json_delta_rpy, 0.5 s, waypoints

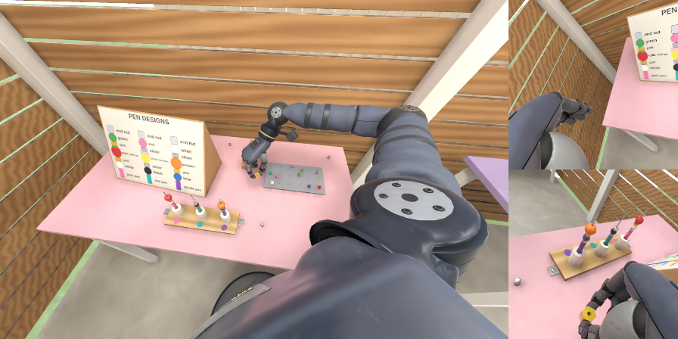R 413 -258 127, -21 2 -98, 13 99 -1, 4, tips 15 34 124, 16 61 126, 7 44 65, -10 42 57, -22 41 52. L 445 354 442, 0 0 -100, -100 0 0, 96, tips 15 12 123, 21 -106 124, 4 -106 125, -13 -107 122, -28 -104 102. Base. Head -34 52. Camera 113 -42 625, 51 -35 -79, -56 -83 0

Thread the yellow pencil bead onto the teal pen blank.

{"right": {"position": {"x": 17.3, "y": 117.9, "z": 36.6}, "rotation": {"roll": 0.3, "pitch": -0.3, "yaw": -11.5}, "grip": 0.00, "thumb": {"thumb_x": 0.6, "thumb_y": 8.2, "thumb_z": -2.0}, "index": {"index_x": 1.0, "index_y": -6.7, "index_z": -1.6}, "middle": {"middle_x": -0.1, "middle_y": -0.1, "middle_z": 0.7}, "ring": {"ring_x": 0.8, "ring_y": -0.5, "ring_z": 0.6}, "little": {"little_x": 0.5, "little_y": -0.4, "little_z": 0.2}}, "left": {"position": {"x": -0.1, "y": -0.8, "z": -0.3}}, "base": {"forward": 0.2, "left": -0.1, "turn_left": 0.1}}
